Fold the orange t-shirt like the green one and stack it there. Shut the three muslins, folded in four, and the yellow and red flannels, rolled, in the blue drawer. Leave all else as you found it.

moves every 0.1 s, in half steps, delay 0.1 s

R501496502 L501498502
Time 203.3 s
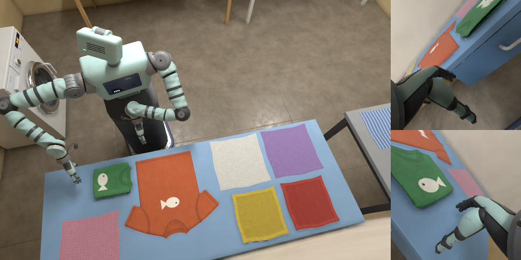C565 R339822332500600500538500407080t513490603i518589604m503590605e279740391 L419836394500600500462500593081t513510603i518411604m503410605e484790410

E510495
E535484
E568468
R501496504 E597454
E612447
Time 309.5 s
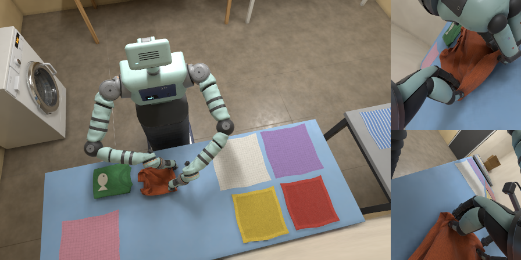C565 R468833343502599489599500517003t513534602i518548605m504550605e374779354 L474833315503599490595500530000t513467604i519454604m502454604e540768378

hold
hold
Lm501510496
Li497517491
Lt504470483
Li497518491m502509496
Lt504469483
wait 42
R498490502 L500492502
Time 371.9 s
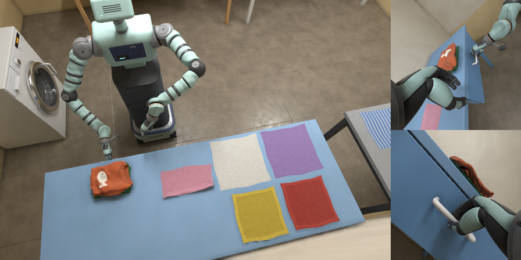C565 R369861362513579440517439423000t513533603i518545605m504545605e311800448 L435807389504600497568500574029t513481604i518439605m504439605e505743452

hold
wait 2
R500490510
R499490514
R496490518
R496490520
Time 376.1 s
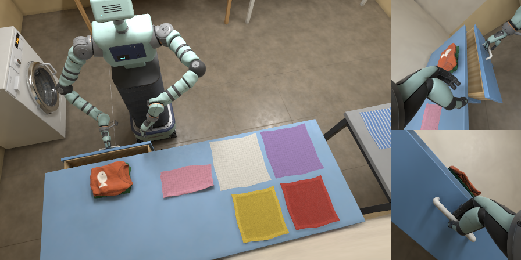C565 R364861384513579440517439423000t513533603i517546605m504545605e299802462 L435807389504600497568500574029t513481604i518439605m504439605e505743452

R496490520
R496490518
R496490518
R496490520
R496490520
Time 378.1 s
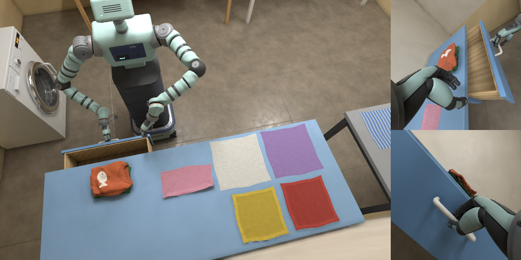C565 R361861397513579440517439423000t513533603i517546605m504545605e294802471 L435807389504600497568500574029t513481604i518439605m504439605e505743452

R496490520
R496490518
R494490517
R494490519
R496490520500500500500
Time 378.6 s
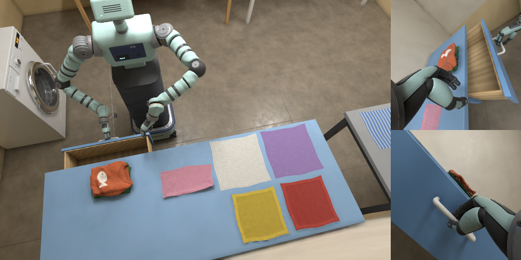C565 R360861400513579440517439423000t513533603i517546605m504545605e293801473 L435807389504600497568500574029t513481604i518439605m504439605e505743452

R496490518
R496490518
R496490520
R496490520
R494490519
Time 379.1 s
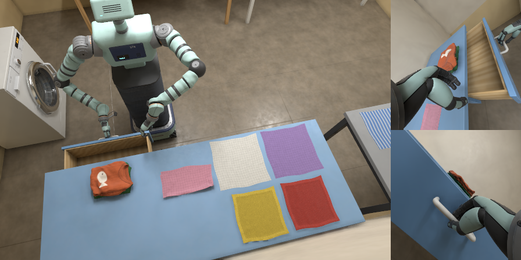C565 R359861403514579441517439423000t513533603i517546605m504545605e292801475 L435807389504600497568500574029t513481604i518439605m504439605e505743452

R494490519
R496490518
R496490518
R494490519
R494490519
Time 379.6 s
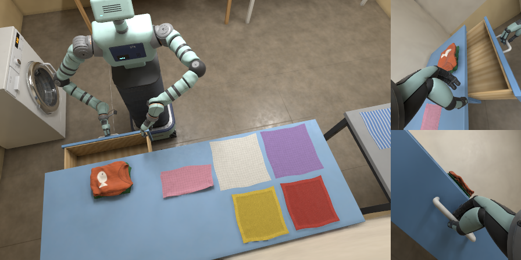C565 R359861406514579441517439423000t513533603i517546605m504545605e291801477 L435807389504600497568500574029t513481604i518439605m504439605e505743452

R496490518
R496490518
R494490519
R494490519
R496490520
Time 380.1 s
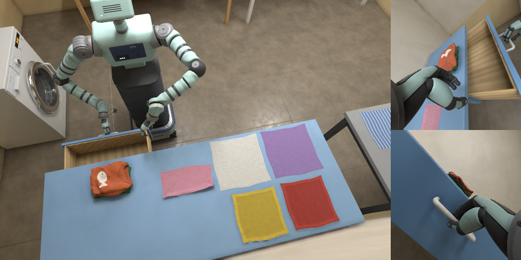C565 R358861409514579440517439423000t513533603i517546605m504545605e290801479 L435807389504600497568500574029t513481604i518439605m504439605e505743452

R496490520
R494490517
R494490517
R496490520
R496490520
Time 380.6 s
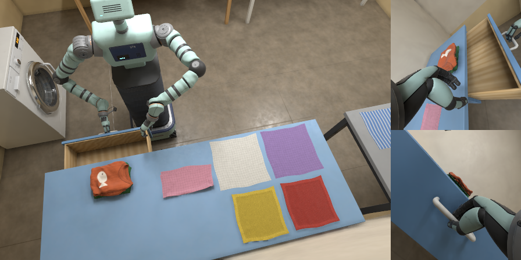C565 R357861412514579441517439423000t513533603i517546605m504545605e290800481 L435807389504600497568500574029t513481604i518439605m504439605e505743452

R494490519
R494490517
R496490518
R494490519
R494490519
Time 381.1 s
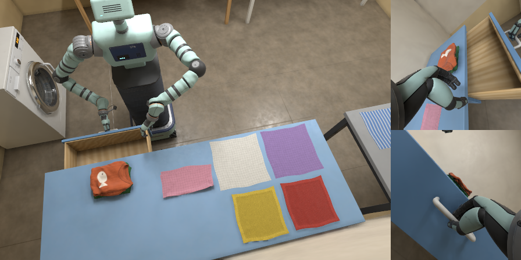C565 R357861415514579441517439423000t513533603i517546605m504545605e289800483 L435807389504600497568500574029t513481604i518439605m504439605e505743452

R496490520
R494490519
R494490519
R494492517
R494492517
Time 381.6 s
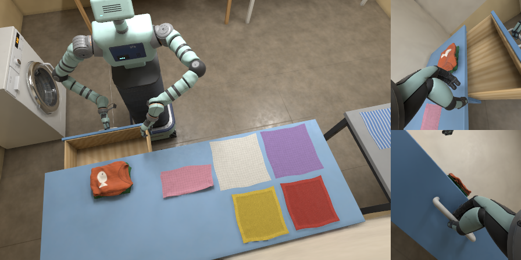C565 R356861418514579440517439423000t513533603i517546605m504545605e288800486 L435807389504600497568500574029t513481604i518439605m504439605e505743452

R494490519
R494490519
R494490519
R494490519
R494490519
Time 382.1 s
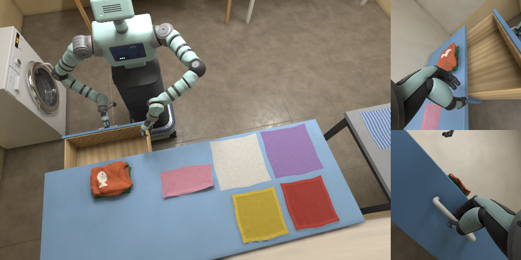C565 R355861421514579441517439423000t513533603i517546605m504545605e287799488 L435807389504600497568500574029t513481604i518439605m504439605e505743452

R494490517
R494490517
R494490519
R494490519
R494490519
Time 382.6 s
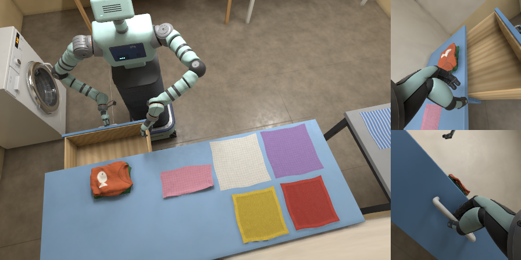C565 R355861424514579441517439423000t513533603i517546605m504545605e287798490 L435807389504600497568500574029t513481604i518439605m504439605e505743452

R494490519
R494490519
R494490517
R494490517
R494490519498500500500
